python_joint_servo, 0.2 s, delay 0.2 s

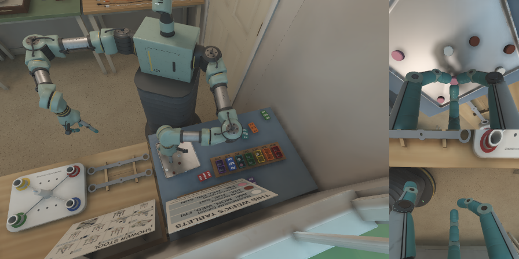R joints 97 65 -103 109 -120 99 -77, 443 -367 99, 0 0 -100, 1 -100 0, 62, tips 0 -85 146, 13 8 147, -14 8 147. L joints 76 31 -92 110 -136 103 75, 442 109 12, 0 0 -100, 89 45 0, 12, tips 0 14 131, 12 -7 131, -12 -7 131. Torso joints 315. Base. Camera 759 252 959, -47 -4 -88, -22 97 7
right.servo_j([1.689, 1.135, -1.800, 1.908, -2.093, 1.729, -1.345])
right.gripper.move(0.062)
right.move_thumb(0.000, -0.085, 0.146)
right.move_index(0.013, 0.008, 0.147)
right.move_middle(-0.014, 0.008, 0.147)
left.servo_j([1.333, 0.537, -1.610, 1.915, -2.382, 1.791, 1.306])
left.gripper.move(0.012)
left.move_thumb(0.000, 0.014, 0.131)
left.move_index(0.012, -0.007, 0.131)
left.move_middle(-0.012, -0.007, 0.131)
torso.move(0.315)
base.move(0.000, 0.000, 0.000)

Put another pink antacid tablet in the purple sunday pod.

right.servo_j([1.689, 1.135, -1.800, 1.909, -2.094, 1.729, -1.343])
right.gripper.move(0.061)
left.servo_j([1.408, 0.753, -1.579, 1.981, -2.304, 1.818, 1.211])
left.gripper.move(0.000)
left.move_thumb(0.000, 0.008, 0.128)
left.move_index(0.002, -0.001, 0.125)
left.move_middle(-0.002, -0.002, 0.124)
